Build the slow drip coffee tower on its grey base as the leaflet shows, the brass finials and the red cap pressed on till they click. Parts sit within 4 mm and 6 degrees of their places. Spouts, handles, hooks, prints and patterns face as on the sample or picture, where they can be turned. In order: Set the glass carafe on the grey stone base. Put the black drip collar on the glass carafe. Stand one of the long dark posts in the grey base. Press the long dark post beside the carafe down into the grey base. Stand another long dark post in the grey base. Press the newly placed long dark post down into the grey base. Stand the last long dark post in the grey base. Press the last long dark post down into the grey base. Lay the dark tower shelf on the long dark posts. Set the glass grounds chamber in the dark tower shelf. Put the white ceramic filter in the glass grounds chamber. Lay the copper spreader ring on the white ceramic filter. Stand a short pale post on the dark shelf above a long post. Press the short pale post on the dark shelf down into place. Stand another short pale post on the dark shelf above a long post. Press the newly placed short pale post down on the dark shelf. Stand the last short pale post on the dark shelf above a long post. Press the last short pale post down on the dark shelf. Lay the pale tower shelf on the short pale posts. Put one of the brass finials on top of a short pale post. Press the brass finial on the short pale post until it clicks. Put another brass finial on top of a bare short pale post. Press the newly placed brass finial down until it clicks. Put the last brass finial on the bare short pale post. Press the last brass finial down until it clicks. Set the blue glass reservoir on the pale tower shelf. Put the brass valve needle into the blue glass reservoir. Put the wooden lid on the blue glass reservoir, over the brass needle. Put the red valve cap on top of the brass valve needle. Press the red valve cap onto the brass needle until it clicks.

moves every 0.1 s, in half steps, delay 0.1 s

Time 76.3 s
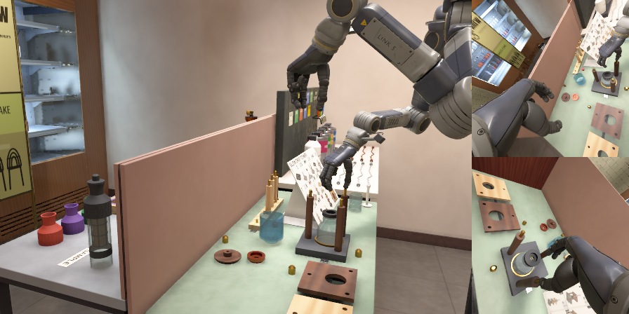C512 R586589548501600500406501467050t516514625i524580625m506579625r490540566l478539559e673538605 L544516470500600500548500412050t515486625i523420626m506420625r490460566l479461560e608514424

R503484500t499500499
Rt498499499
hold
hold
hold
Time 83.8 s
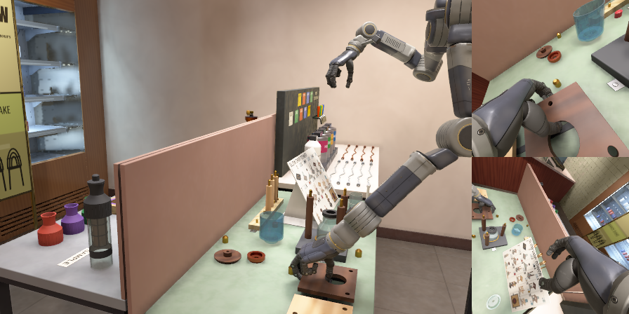C512 R604507625500600500405500467051t515514625i524580625m506579625r490540566l478539559e698489640 L556635483505599514593500464053t515488625i524419625m506419625r490460562l479461555e635535464

L501464501t502476496i499513499m500513498r500500497l500500498
L500454503t501480497i499511499m500511498l500500498
L494442506t501484498i499509499m500509498r500499497l500500498
L488432511t501486498i500508499m500508498l500499498
L484428518t501487499i500507500m500507499
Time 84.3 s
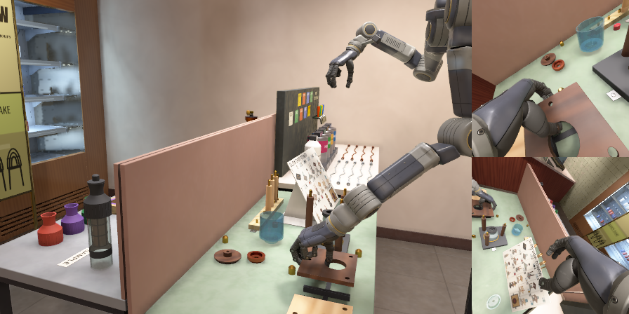C512 R605507625500600500405500467051t515514625i524580625m506579625r490540566l478539559e698489640 L554619485505599514593501464055t515490624i524420625m507420625r491459558l479460552e642535477

L480426525t501483498i500508499m499508498r499499499l500499499
L477424528t501480498i499509499m499509498l500499499
L478424529t502478497i499510499m499510498r499499499
L478424529r500499499l500499499
L477424531
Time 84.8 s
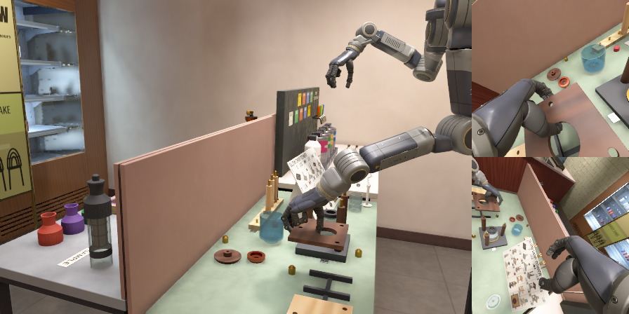C512 R604507625500600500405500467051t515514625i524580625m506579625r490540566l478539559e698489640 L548600493505599514593500464054t515490624i524420626m506420625r490458556l478459551e644535481

L477426533r500499499
L479430539
L486440552
L493450565e474498467
L501466574
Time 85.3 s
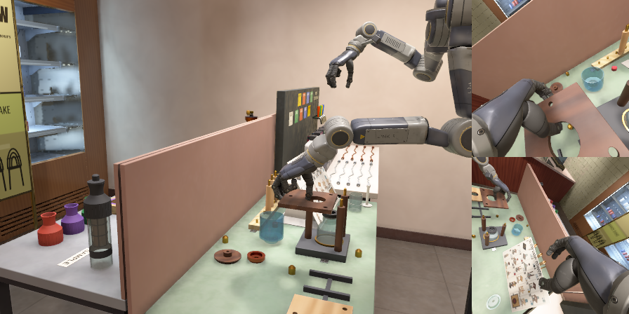C512 R604507625500600500405500467051t515514625i524580625m506579625r490540566l478539559e698489640 L543583506505599514593500464054t515489624i524420626m506420625r490457556l478458550e639535471

L508482581t501480498
L514492581
L522496578
L534498573t501479497
L545498568
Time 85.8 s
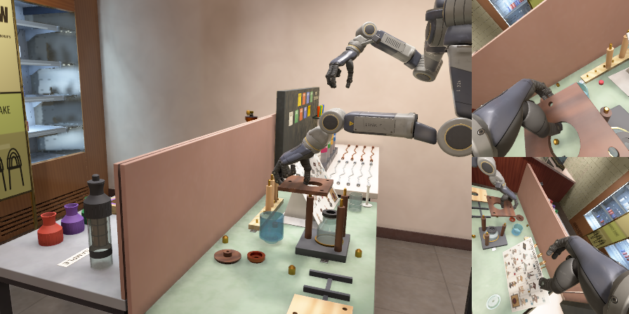C512 R604507625500600500405500467051t515514625i524580625m506579625r490540566l478539559e698489640 L547580529505599514593500464054t515490624i524420626m506420625r490457556l478458550e634535468

L557498559
L563498548
L559500538
L550506529
L535514519
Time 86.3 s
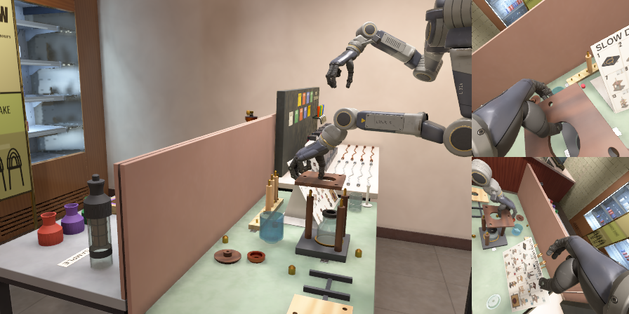C512 R605507625500600500405500467051t515514625i524580625m506579625r490540566l478539559e698489640 L562581542505599514593501464054t515489624i524420626m506420625r490457556l478458550e645535476

L522522509
L510522502
L504516499
L503506497
hold
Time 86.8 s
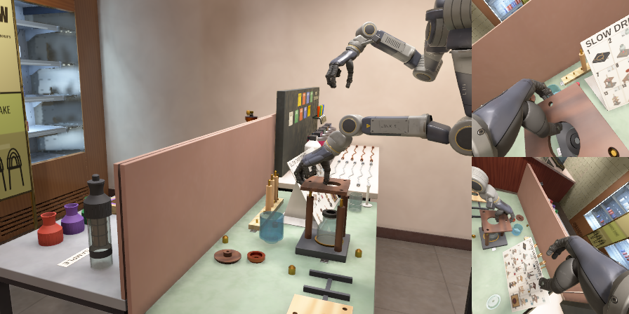C512 R604507625500600500405500467051t515514625i524580625m506579625r490540566l478539559e697489640 L565586544505599514593501464054t515489624i524420626m506420625r490457556l478458550e648535478

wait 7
L502498496
hold
L502498496
hold
hold
L503504497500500497500
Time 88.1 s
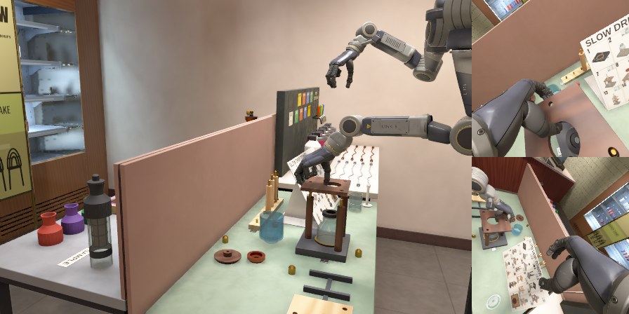C512 R604507625500600500405500467051t515514625i524580625m506579625r490540566l478539559e698489640 L565586544505599514593501464054t515489624i524420626m506420625r490457556l478458550e649535478

L504510499
L504514499
L503514497
L503512497
L503510497
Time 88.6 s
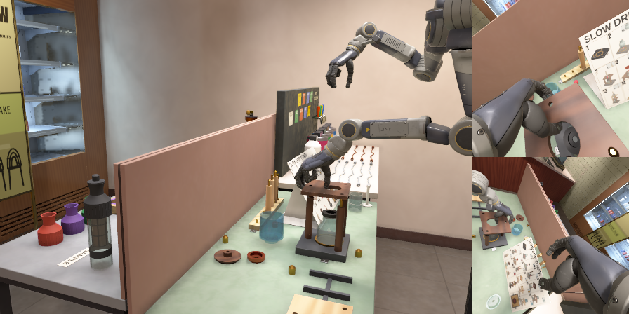C512 R604507625500600500405500467051t515514625i524580625m506579625r490540566l478539559e698489640 L566590544506599514593499464054t515489624i524420626m506420625r490457556l478458550e648535477

L503512497
L503514497e501500504
L503518497
L502518496
L502516496
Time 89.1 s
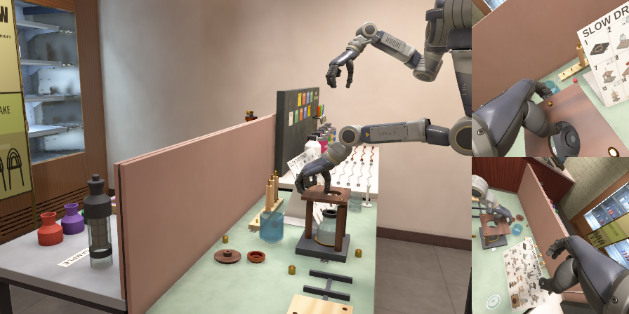C512 R605507625500600500405500467051t515514625i524580625m506579625r490540566l478539559e698489640 L566595544506599514593499464054t515489624i524420626m506420625r490457556l478458550e648535478

L500512497
hold
hold
hold
R506514497500496500500t500492500i499508500m500509500 Lt501490499i499505499m500505499
